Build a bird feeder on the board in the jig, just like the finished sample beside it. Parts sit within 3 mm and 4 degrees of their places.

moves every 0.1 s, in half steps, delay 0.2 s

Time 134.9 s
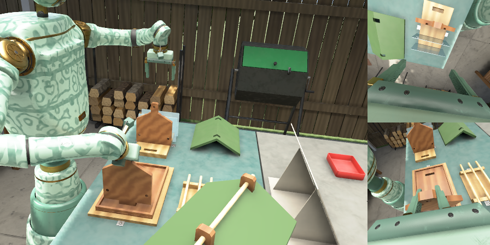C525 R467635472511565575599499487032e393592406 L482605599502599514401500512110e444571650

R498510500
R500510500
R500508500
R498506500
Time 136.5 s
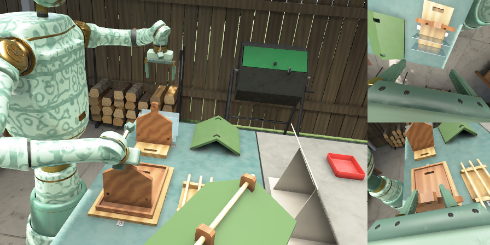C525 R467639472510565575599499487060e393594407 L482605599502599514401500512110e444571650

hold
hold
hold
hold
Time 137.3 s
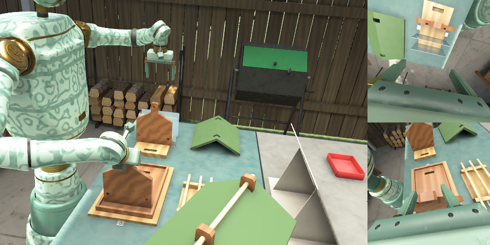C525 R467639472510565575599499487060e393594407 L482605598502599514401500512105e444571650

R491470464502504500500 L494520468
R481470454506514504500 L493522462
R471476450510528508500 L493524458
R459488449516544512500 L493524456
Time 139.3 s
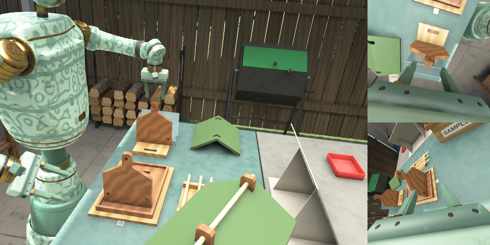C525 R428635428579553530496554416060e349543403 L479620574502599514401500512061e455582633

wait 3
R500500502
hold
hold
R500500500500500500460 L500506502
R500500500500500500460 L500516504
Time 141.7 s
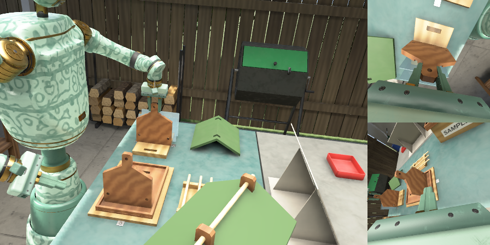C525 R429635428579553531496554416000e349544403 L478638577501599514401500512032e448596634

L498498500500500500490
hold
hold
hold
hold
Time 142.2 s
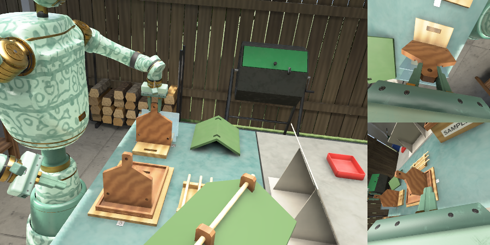C525 R429635428579553531496554416000e349544403 L478638577501599515401499512032e448596634

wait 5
L500492500
L500486500
L500474502
L498464500
L498456496500496500500
L498456492500488500500
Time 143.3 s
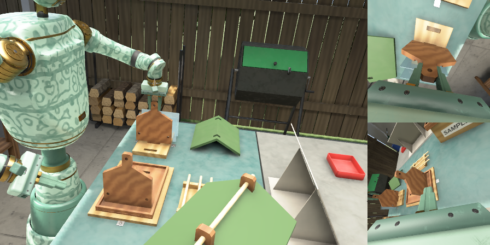C525 R429635428579553531496554416000e349544403 L478635577501599514401500512032e449593634

L498466484500476500500
L496478476500464500500
L494488468500454500500e520482474
L495494464500446500500
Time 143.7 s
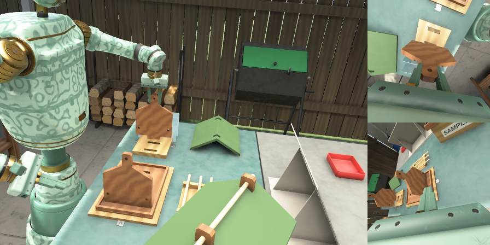C525 R429635428579553531496554416000e349544403 L478626575500599515400500502032e453585634

L495498464500446500500
L495498464500446498500
L495498464500446498500
L495496464500446500500
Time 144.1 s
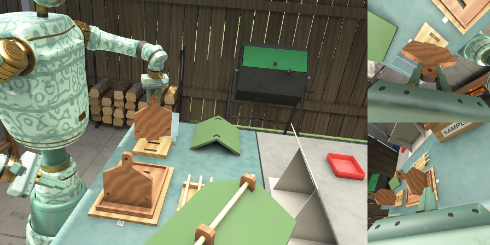C525 R429635428579553531496554416000e349544403 L477625567494599514407500464032e458580628

L495496464498446500500
L495498462498446500500
L495498462500444500500
L495498462500446500500
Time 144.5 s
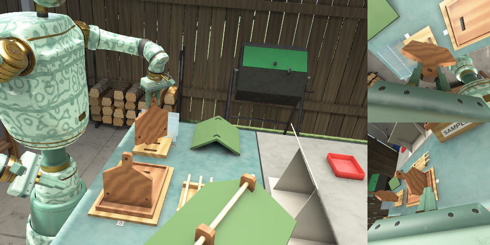C525 R429635428579553531496554416000e349544403 L476625559490599510429500429032e461577622

L495498462500446498500
L495496462500444498500
L497496464500446500500e506496478
L497498464500446500500
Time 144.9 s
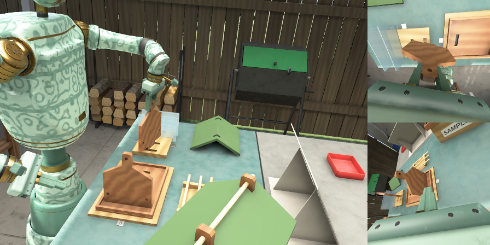C525 R429635428579553531496554416000e349544403 L475625550487599505465501406032e463574617

L497500462500446500500
L495498462500446500500
L495498462500446500500
L497500464500444500500
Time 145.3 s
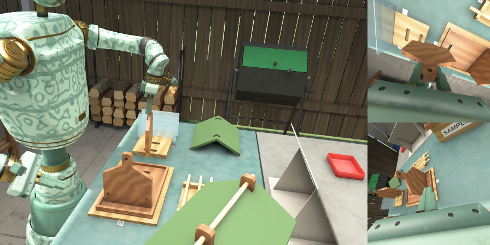C525 R429635428579553531496554416000e349544403 L475625542486599500507501400032e465572612

L497498464500446500500
L497498464500446500500
L497498464500446500500
L497500464500446500500
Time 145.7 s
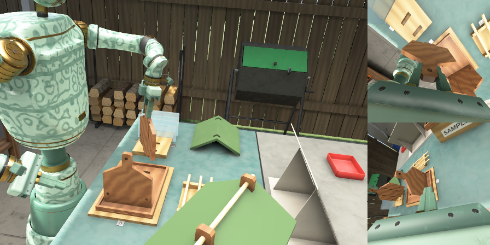C525 R429635428579553531496554416000e349544403 L474625534487599494547501412032e466570608

L499498462500446498500
L499498462500446498500
L497498464500446500500
L496500466500446500500
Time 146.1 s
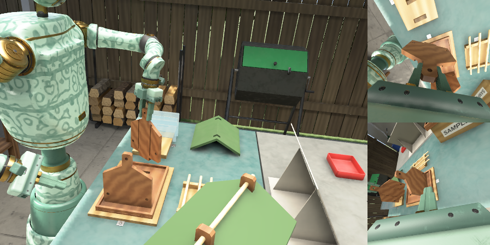C525 R429635428579553531496554416000e349544403 L474625525491599490579501439032e467567602

L496506470500452500500
L498510476500462500500
L500518484500474500500
L500524492500486500500
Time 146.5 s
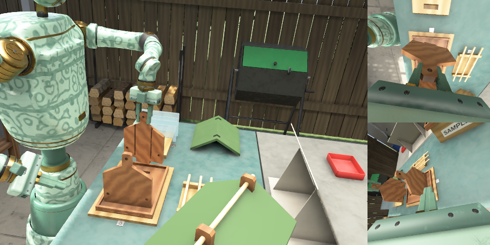C525 R429635428579553531496554416000e349544403 L473626517496599487597500475032e468565596

L498522498
L498514500
hold
hold
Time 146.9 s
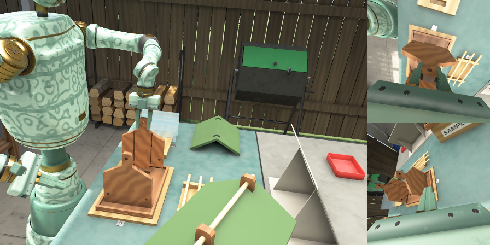C525 R429635428579553531496554416000e349544403 L473630515498599487599501488032e467567594

hold
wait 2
L500502500
L500508496498500498500
L500510496
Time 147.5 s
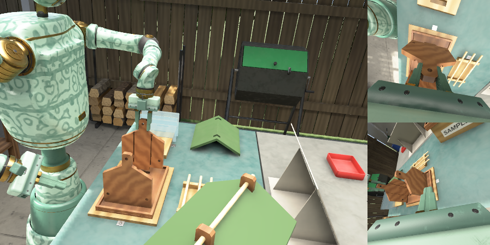C525 R429635428579553531496554416000e349544403 L473631515498599487599501488032e467567594

L498508496
L498504498
hold
hold
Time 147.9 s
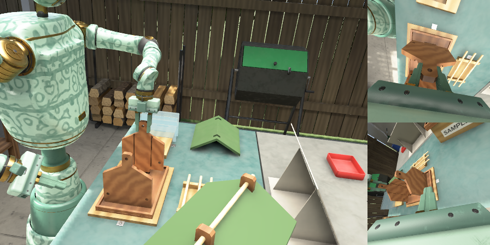C525 R429635428579553531496554416000e349544403 L473633514499599486599500488032e467569593

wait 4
L500500500
L502502500
L502504500
L500504502
L500504502
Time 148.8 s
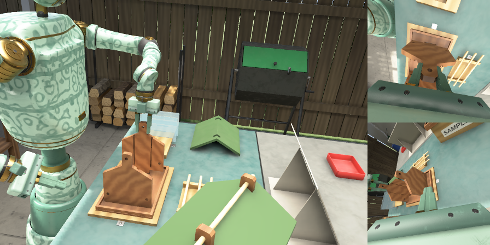C525 R429635428579553531496554416000e349544403 L474634514499599486599500488032e467569593

L500506500
L500508500
L500510500500500498500
L500510500
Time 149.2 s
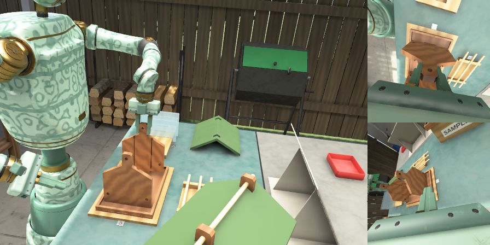C525 R429635428579553531496554416000e349544403 L474635514498599486599500488032e467570593

L500510500
L500508502
L500508502
L500506500
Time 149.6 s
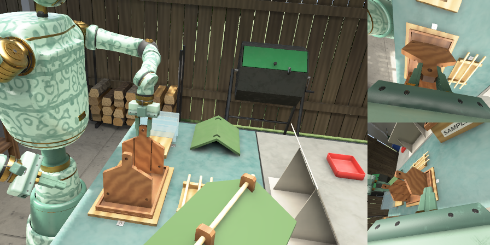C525 R429635428579553531496554416000e349544403 L473638514499599486599500488032e467572593

hold
L500498500
hold
hold
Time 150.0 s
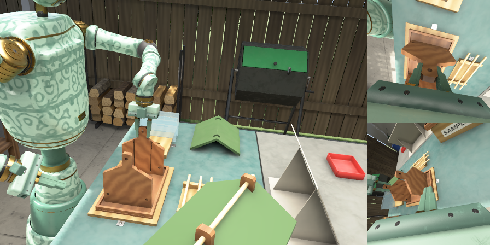C525 R428635428579553531496554416000e349544403 L473639514499599486599499488032e467573593

hold
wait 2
L502498500500500500528
L502500502
hold
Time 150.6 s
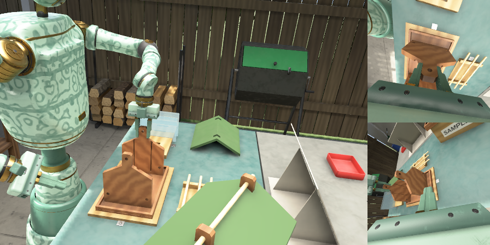C525 R429635428579553531496554416000e349544403 L473639514499599486599499488032e467573593

hold
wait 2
L500492500
L500482502
L500466506
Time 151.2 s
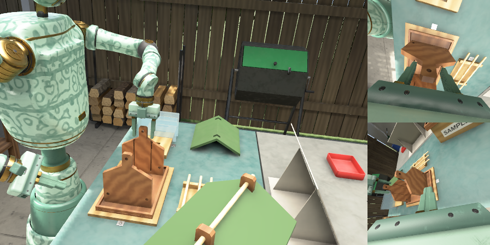C525 R429635428579553531496554416000e349544403 L474639514499599486599499488060e467573593

L500452510500498500500
L502448518498494500500
L504454530498486498500
L507470550498472498500
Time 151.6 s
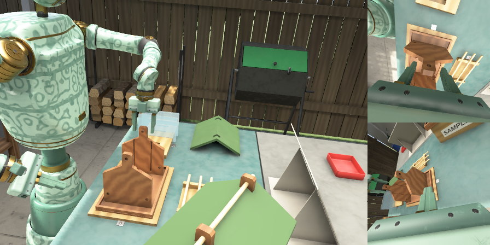C525 R429635428579553531496554416000e349544403 L474632515499599486599499488060e467568594

L511488570496460498500
L515502584496452498500
L515508590494448498500
L515510592494446498500
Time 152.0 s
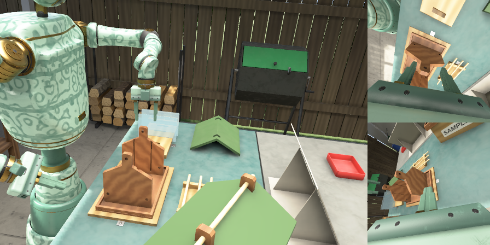C525 R429635428579553531496554416000e349544403 L475625526504599484600497508060e467562606

L515508592496446496500
L513508590496446496500
L515508590496446498500
L515510592496448498500
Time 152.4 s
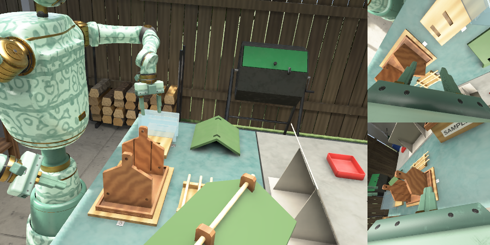C525 R429635428579553531496554416000e349544403 L479627546514598483588496548060e461561626

L515510592496448496500
L513510592496446496500
L513508592494446496500
L515510592494448496500
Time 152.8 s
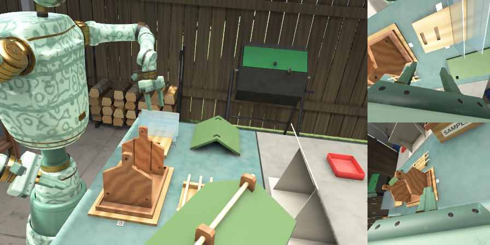C525 R429635428579553531496554416000e349544403 L482629567523596487561497579060e451562643

L515516588496450498500
L515526568498460498500
L517534544498472498500
L518542522500486498500
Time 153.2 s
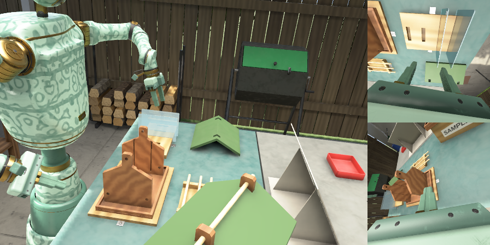C525 R429635428579553531496554416000e349544403 L485632587530595493525500597060e439563655

L516546506
L510536500500500500500
L506520500
L502508498
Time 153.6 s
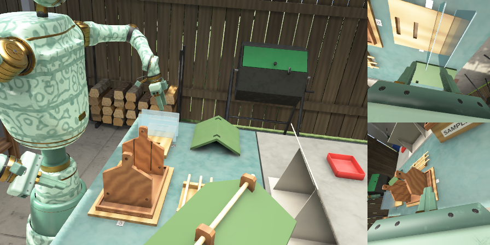C525 R429635428579553531496554416000e349544403 L488641593531595496512500599060e438567656

hold
hold
hold
hold
